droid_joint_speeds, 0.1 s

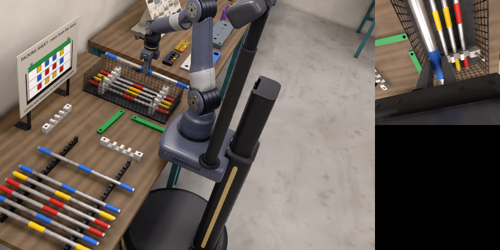R joints 30 27 99 0 54 -30, 400 -199 1020, 0 0 -100, 0 -100 0, 19. Torso joints 573. Base. Camera -166 1386 2137, 14 -76 -64, -91 -35 21

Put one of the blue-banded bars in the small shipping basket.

[-0.28, 0.49, -0.34, 0.00, -0.15, 0.28, 1.00, 0.000, 0.000, 0.000, 0.00]
